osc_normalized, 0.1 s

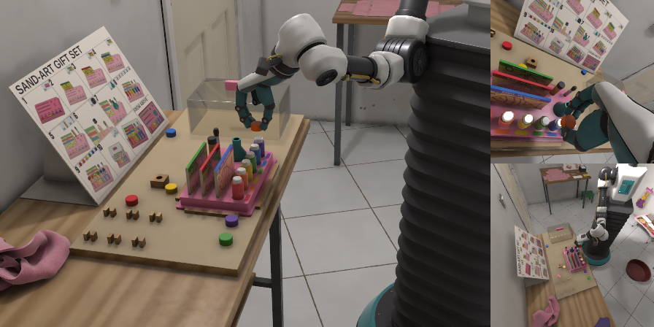R 498 -273 990, -1 -1 -100, 14 -99 1, 19, tips 15 29 124, 23 62 125, 6 63 125, -10 42 56, -22 41 51. Base. Camera 1328 567 1541, -60 -64 -48, -71 70 -5

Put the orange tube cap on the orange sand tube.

[0.092, 0.037, -0.008, 0.004, 0.005, -0.105, 0.92, 0.000, 0.000, 0.000, 0.000, 0.000, 0.000, 0.000, 0.000, 0.000, 0.000, 0.000, 0.000, 0.000, 0.000, 0.000, 0.000, 0.000, 0.000]
